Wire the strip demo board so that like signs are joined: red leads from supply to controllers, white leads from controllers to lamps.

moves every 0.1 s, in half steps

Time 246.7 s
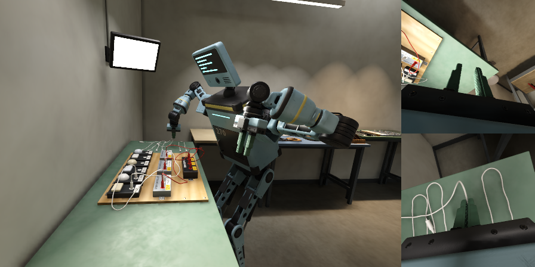C512 R450603658496590543600500508002e491495668 L540553415483598489554500416027e621528416

R552554508494500498500
R530532503
R516514501
hold
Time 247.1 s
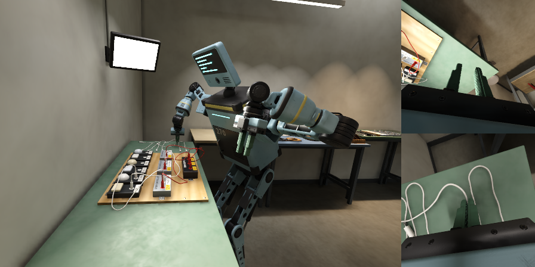C512 R457609658496591541600500508002e491497669 L540553415483598489554500416027e621528416

hold
hold
hold
hold
R497500501
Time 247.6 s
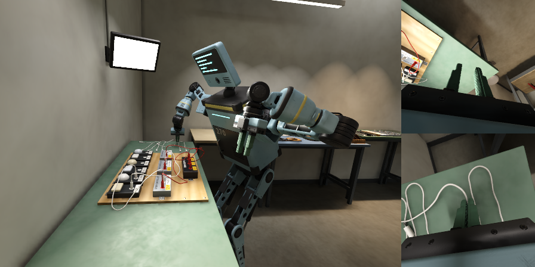C512 R456609658497591541600500508002e491497669 L540553415483598489554500416027e621528416

hold
hold
hold
R500500500500500500525
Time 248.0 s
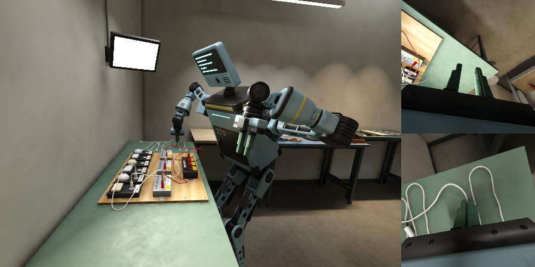C512 R456609659496591541600500508004e491497669 L540553415483598489554500416027e621528416

hold
hold
hold
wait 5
R502500501
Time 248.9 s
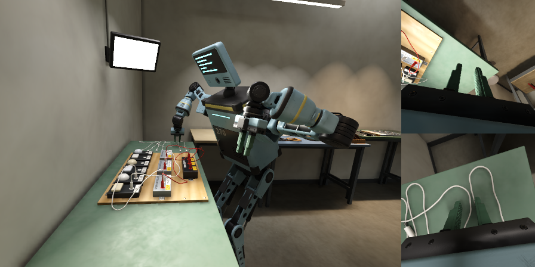C512 R456609659497591541600500508027e491497669 L540553415483598489554500416027e621528416

hold
hold
hold
R500490500
R501476498500502500500
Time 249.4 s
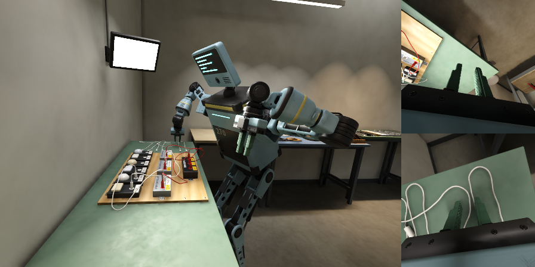C512 R456609659497591541600500508027e491496669 L540553415483598489554500416027e621528416

R501452498500506500500
R499430497500512500500e541458490
R496404494498522499500e552450487
R491386489498530499500e552448481
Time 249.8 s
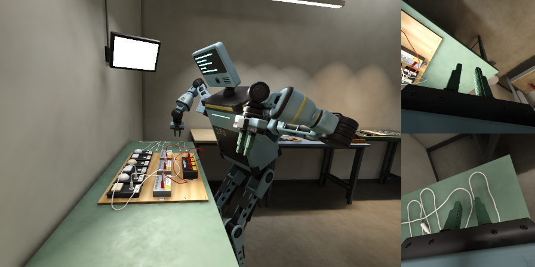C512 R456593658500591541600500499027e499487666 L540553415483598489554500416027e621528416

R485388481498540499500e531460481
R478404472498550499500e505478485
R469426465498554499500
R467450460498554499500
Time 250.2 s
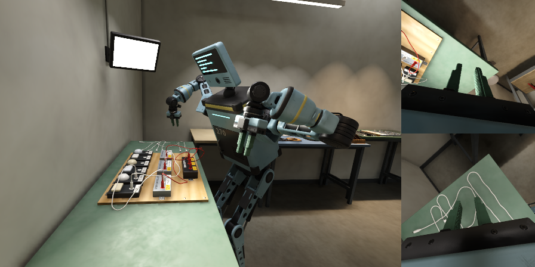C512 R451572653514592538594500465027e502481663 L540553415483598489554500416027e621528416

R463470457498554499500
R461482456497554501500
R461492456497554501500
R461502456499554502500
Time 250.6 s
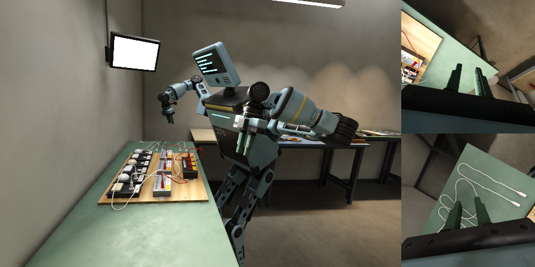C512 R443567643527592528573500431027e490484660 L540553415483598489554500416027e621528416

R461514456499554502500
R461524456497554501500
R465544459497554501500
R470564463499552502500
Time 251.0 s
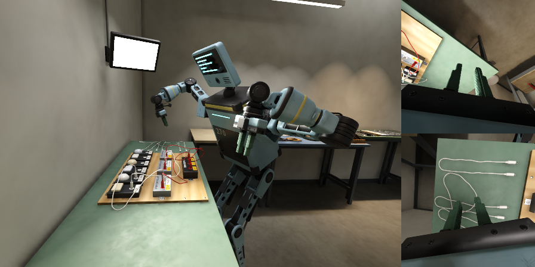C512 R436571635535592517544500410027e478490658 L540553415483598489554500416027e621528416

R480586471499544502500
R490596480499534502500e464548501
R497588491499520502500
R501570496499508502500
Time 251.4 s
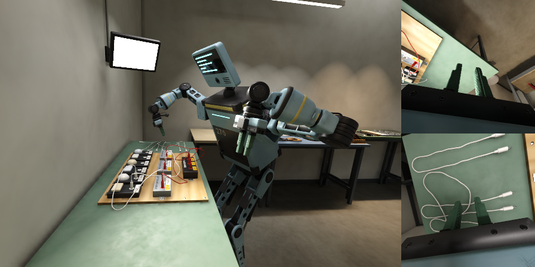C512 R432591630538592506514500401027e470501658 L540553415483598489554500416027e621528416

R503546499
R502528501
hold
hold
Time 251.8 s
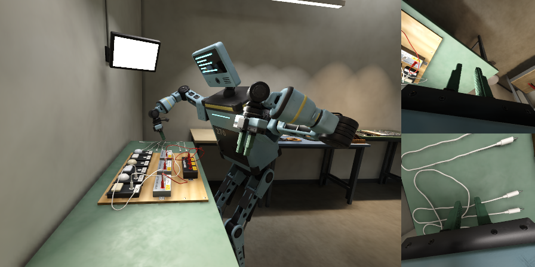C512 R433598629537593505514500401027e468505659 L540553415483598489554500416027e621528416

R500500500
hold
R502502501500500500493
R510508501
R518520502
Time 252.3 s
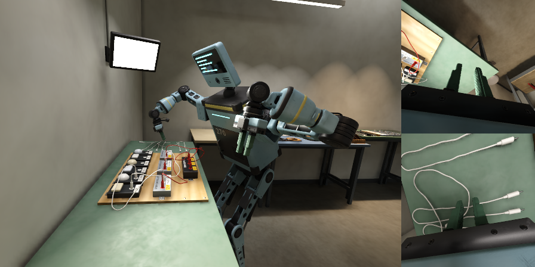C512 R434599630537593505514500401020e468505659 L540553415483598489554500416027e621528416

R524538503
R526554504
R520556502
R510546501
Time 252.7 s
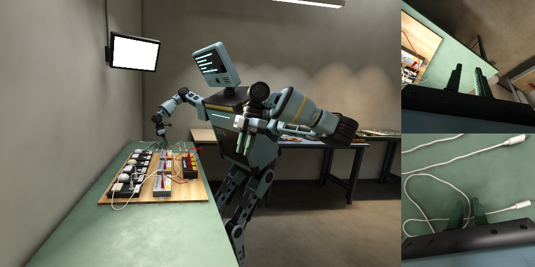C512 R439609630537593505514500401020e468509660 L540553415483598489554500416027e621528416

R504532501
R502518501
R500508500
hold
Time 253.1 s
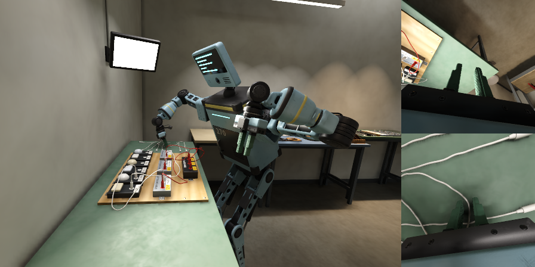C512 R439613630537593505514500401020e467513661 L540553415483598489554500416027e621528416

hold
R500506500500500500480
hold
hold
hold
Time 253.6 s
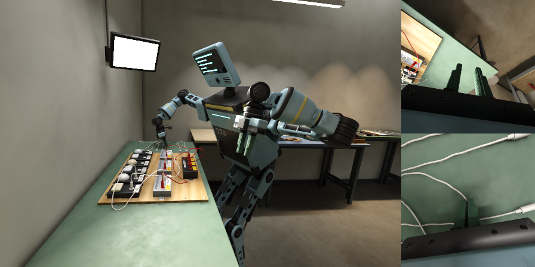C512 R439613630537593505514500401002e467513661 L540553415483598489554500416027e621528416

hold
hold
hold
R501498504
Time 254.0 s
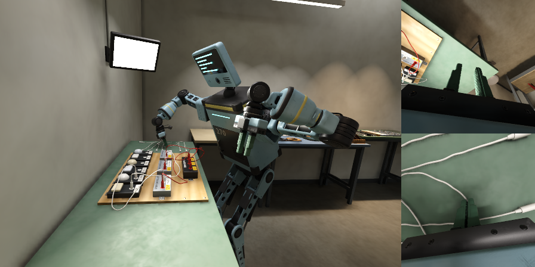C512 R439613630537593505514500401002e467513661 L540553415483598489554500416027e621528416

R501488504
R499468502e503464490
R503452499
R503438497
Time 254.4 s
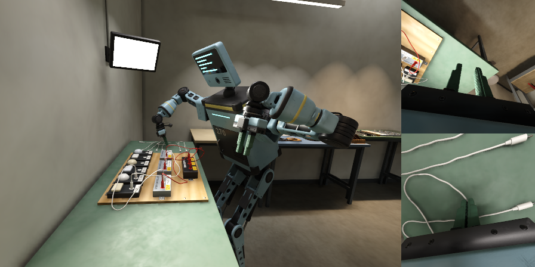C512 R439607630537593505514500401002e468506660 L540553415483598489554500416027e621528416

R505432497
R503428497500494500500
R506430494500484500500
R509434492501470498500
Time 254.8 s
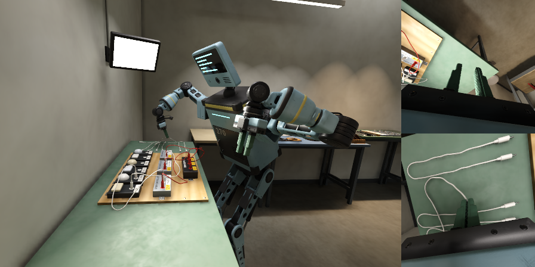C512 R440592629536593507519500402002e473496658 L540553415483598489554500416027e621528416

R511438491501458498500e519460487
R511448491501450498500e516464488
R511458491500450500500
R511468491500450500500
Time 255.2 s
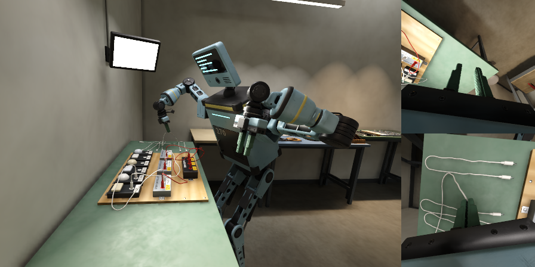C512 R442582628533593518547500412002e477489656 L540553415483598489554500416027e621528416

R511476491500448500500
R509480490500448500500
R509482490503450499500
R509486490503450499500
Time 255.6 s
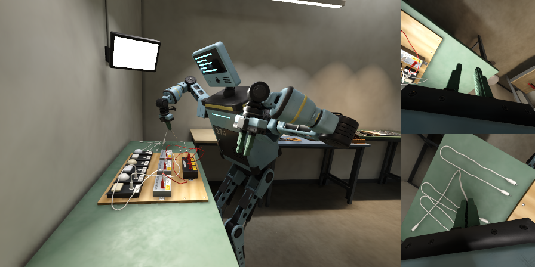C512 R445576625523593530580500440002e479486656 L540553415483598489554500416027e621528416

R507490490500450500500
R507492490500450500500e513490500
R508492488500450500500e513488498
R508494488500450500500
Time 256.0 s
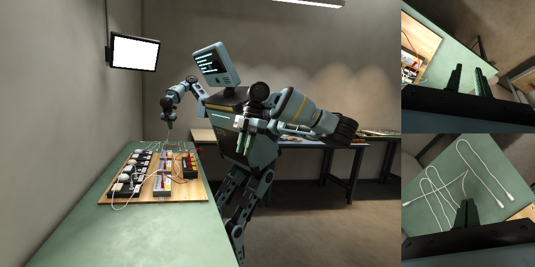C512 R447574623510593536596500474002e482484656 L540553415483598489554500416027e621528416

R506496489500450500500
R505498491500454500500
R505500491500462500500
R504504493500476500500
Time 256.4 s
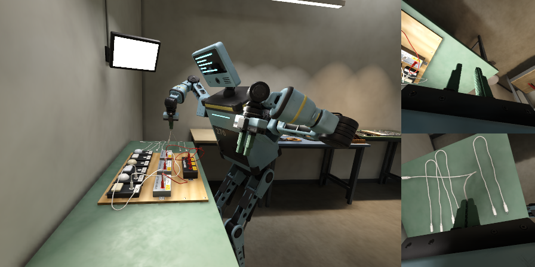C512 R448574621497593538600500507002e484484657 L540553415483598489554500416027e621528416

R503508497500488500500
R501510504
R498512514500498500500
R495524528
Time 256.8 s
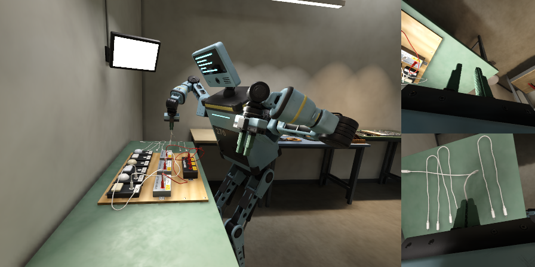C512 R448576622495593537599500513002e485485658 L540553415483598489554500416027e621528416

R494536538
R494544540
R494544540
R496546539
